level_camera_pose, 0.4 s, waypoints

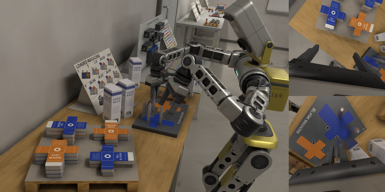R 107 633 1430, 0 100 0, -73 0 -69, 15. L 126 506 1035, -37 93 -6, -17 0 99, 110. Base. Camera 771, 4 40 91, 100 -9 0
R527658608500600500427500431015 L531626509463593494483500599110 B500500500

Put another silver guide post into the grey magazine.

R527663607500600500427500431000 L532626509
